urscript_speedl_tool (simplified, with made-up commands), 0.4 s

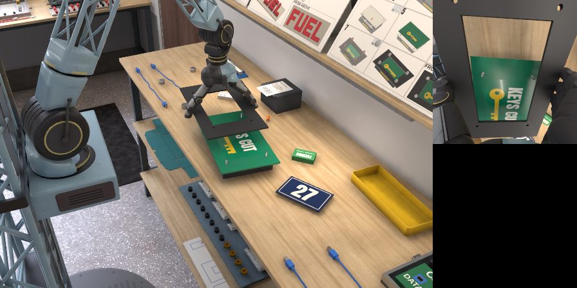R 2 777 1316, 4 100 2, 95 -4 30, 152, tips 0 -113 162, 30 110 165, 0 110 165, -30 111 165. Camera 869, -1 57 82, 100 2 0

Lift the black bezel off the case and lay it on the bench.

speedl(in_tool([0.143, -0.008, 0.000, 0.01, 0.01, -0.04]), a=5)
rq_move(0)
set_thumb([0.000, 0.000, 0.000])
set_index([0.000, 0.000, 0.000])
set_middle([0.000, 0.000, 0.000])
set_ring([0.000, 0.000, 0.000])
